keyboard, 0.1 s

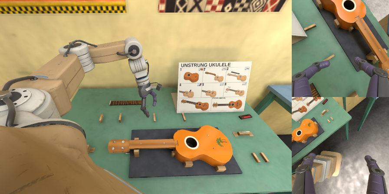R 440 263 -161, 12 90 42, 78 17 -60, 126, tips 0 -74 146, 0 74 147. L 29 458 403, 28 92 -29, -47 -14 -87, 60, tips 0 43 144, 0 -33 132. Base. Head 43 43. Camera 564, 0 68 74, 100 0 0

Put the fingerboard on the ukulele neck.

L> a18 f4 w19 i1 q2 j3 x8 thumb 0 -2 -2
